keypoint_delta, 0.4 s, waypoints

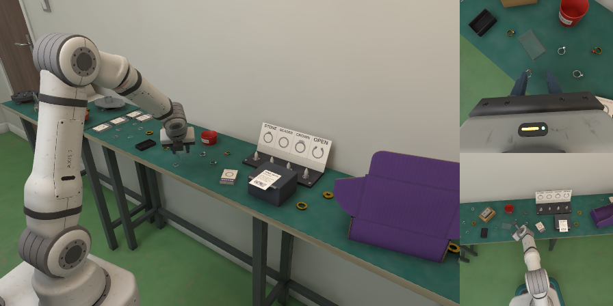R -197 567 1023, -6 83 56, 99 0 11, 38. Base. Camera 1442, -2 50 87, 100 3 0

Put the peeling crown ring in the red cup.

R469520521506513478506513476
